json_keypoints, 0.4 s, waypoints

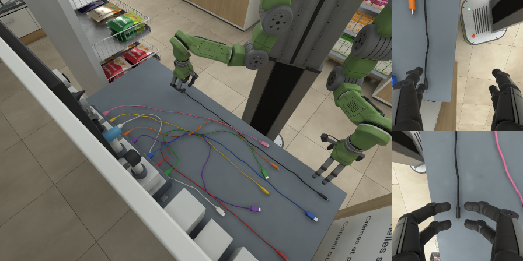R 184 -444 41, 0 0 -100, 94 -35 0, 21, tips 18 -19 131, 18 19 130, -18 19 131, -18 -20 130. L 350 238 69, 0 0 -100, -96 26 0, 126, tips 18 74 147, 18 -74 147, -18 -74 147, -18 74 147. Base. Camera 833 -111 821, -48 -20 -85, -39 92 1
{"right": {"points": [183.5, -444.4, 161.3, 164.6, -437.0, 41.2, 203.5, -451.4, 41.4], "thumb": [18.1, -18.7, 130.5], "index": [18.4, 18.8, 130.3], "middle": [-18.4, 19.4, 130.6], "ring": [-18.4, -19.5, 130.5]}, "left": {"points": [350.1, 238.1, 188.5, 279.7, 257.1, 68.5, 420.6, 218.6, 68.6], "thumb": [18.4, 74.0, 146.6], "index": [18.4, -74.0, 146.6], "middle": [-18.4, -74.1, 146.5], "ring": [-18.4, 74.1, 146.5]}, "base": [0.0, 0.0, 0.000]}

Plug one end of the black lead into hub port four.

{"right": {"points": [186.3, -443.0, 137.7, 166.5, -435.0, 17.8, 205.0, -449.9, 17.5], "thumb": [18.1, -18.6, 131.2], "index": [18.4, 19.2, 130.5], "middle": [-18.4, 19.7, 130.6], "ring": [-18.4, -19.6, 130.4]}, "left": {"points": [350.1, 238.1, 188.6, 279.7, 257.1, 68.5, 420.6, 218.6, 68.6], "index": [18.4, -74.1, 146.5]}, "base": [0.0, -0.1, 0.000]}
